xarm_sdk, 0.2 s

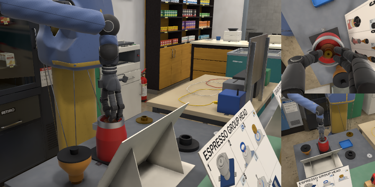R 726 -367 190, 0 0 -100, 98 -20 0, 33, tips 0 -28 177, 15 27 178, -15 27 178. Base. Camera 1568 -1038 588, -68 68 -28, 71 71 0
arm.set_servo_cartesian([726.3, -367.2, 190.5, 180.0, 0.0, 78.6])
arm.set_gripper_position(183)
arm.move_thumb(0.0, -28.1, 176.9)
arm.move_index(15.2, 27.2, 178.4)
arm.move_middle(-15.2, 27.2, 178.0)
base.move(0.0, 0.0, 0.0)

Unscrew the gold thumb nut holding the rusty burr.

arm.set_servo_cartesian([725.6, -367.3, 190.9, 180.2, -0.1, 78.8])
arm.set_gripper_position(178)
arm.move_thumb(0.0, -27.0, 177.0)
arm.move_index(15.2, 26.2, 178.5)
arm.move_middle(-15.2, 27.5, 178.6)
